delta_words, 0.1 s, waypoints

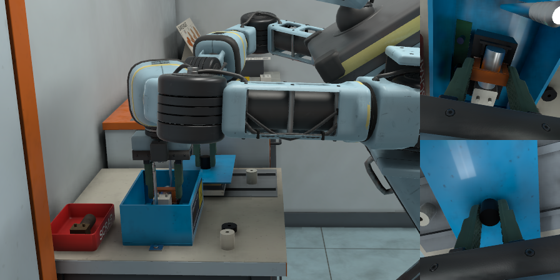R -26 434 1348, 0 100 -1, -100 0 10, 23. L -104 426 1132, 0 100 1, 100 0 -9, 43. Base. Camera 1290, -1 27 96, 100 4 0

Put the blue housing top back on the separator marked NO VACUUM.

R left 1 tipaway 0 close 23 L down 13 near 1 tipaway 0 close 10 B499500500
